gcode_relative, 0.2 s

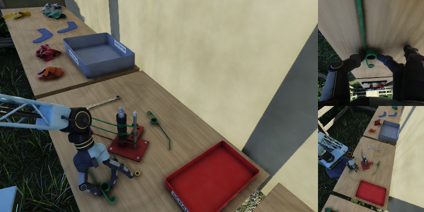R 511 83 27, 21 -39 -90, 95 30 9, 31, tips 0 -29 175, 30 98 176, 0 26 177, -30 98 175. Base. Camera 535 -294 716, 30 71 -64, 94 -33 9

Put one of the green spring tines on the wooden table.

G91 G1 X0.2 Y0.2 Z0.5 A0.0 B0.0 C0.0 S32.7
M100 (thumb) 0.0 -12.2 3.1
M100 (middle) 0.0 20.2 6.1
